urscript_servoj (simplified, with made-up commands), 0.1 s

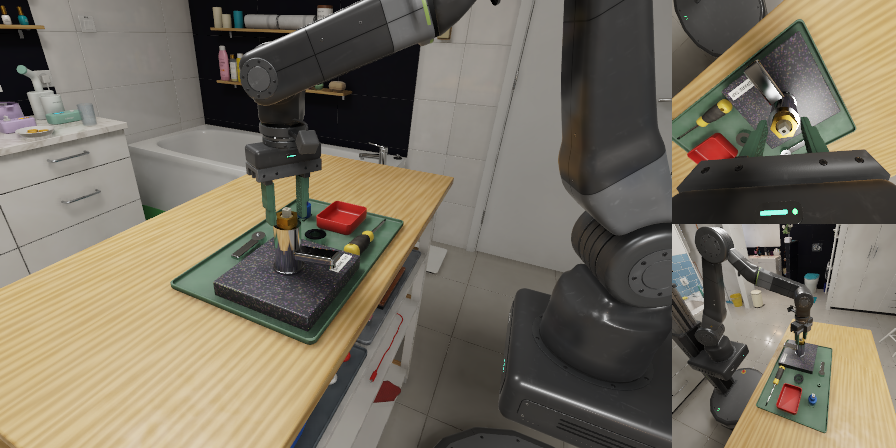R joints -19 33 80 0 67 48, 558 104 143, 0 0 -100, 49 87 0, 47. Torso joints 424. Base. Camera 240 570 419, 38 -80 -47, -89 -45 3
servoj([-0.3347, 0.5732, 1.3978, -0.0038, 1.1704, 0.8444])
rq_move(146)
set_torso([0.424])
set_base([0.000, 0.000, 0.0000])

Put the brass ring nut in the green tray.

servoj([-0.3329, 0.5709, 1.4021, 0.0014, 1.1634, 1.2071])
rq_move(239)
set_base([0.000, 0.000, -0.0003])
